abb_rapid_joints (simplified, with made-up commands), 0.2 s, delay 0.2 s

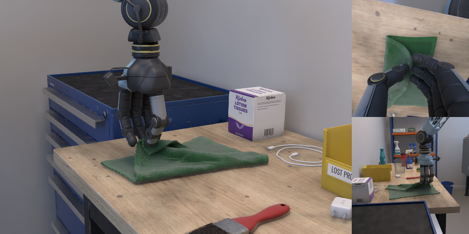R joints 18 56 13 80 -15 45 -142, 836 -146 978, 0 -1 -100, -78 62 -1, 3, tips 0 -14 176, 30 12 177, 0 12 178, -30 9 178. Torso joints 668. Camera 1153 -1095 1279, -25 94 -25, 97 26 0
MoveAbsJ [18.3,56.2,12.6,80.3,-15.3,44.8,-142.0], v10, fine, tool0;
g_MoveTo 3.4;
Set_thumb [0.0,-14.3,175.5];
Set_index [30.3,11.7,177.4];
Set_middle [0.0,12.5,178.4];
Set_ring [-30.3,9.1,177.8];
Set_torso [668.0];

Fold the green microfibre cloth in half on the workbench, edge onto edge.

MoveAbsJ [23.8,53.9,16.9,83.3,-19.3,45.6,-157.7], v150, fine, tool0;
g_MoveTo 0.8;
Set_thumb [0.0,-13.7,175.3];
Set_index [30.3,11.8,177.3];
Set_middle [0.0,10.4,177.6];
Set_ring [-30.3,9.2,177.8];
Set_torso [667.1];
